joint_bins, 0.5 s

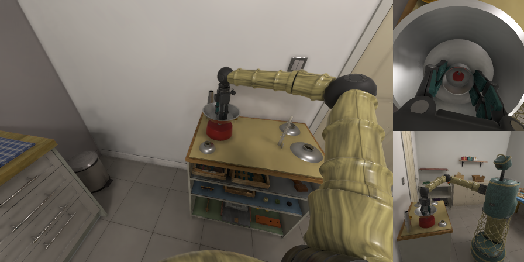R joints 116 55 59 85 106 82 -55, 818 -462 152, 0 0 -100, -99 17 0, 59. Torso joints 568. Base. Camera 132 -33 630, 74 -29 -61, -36 -93 0

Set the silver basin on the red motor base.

125 129 127 129 126 123 128 114 128 128 128 128
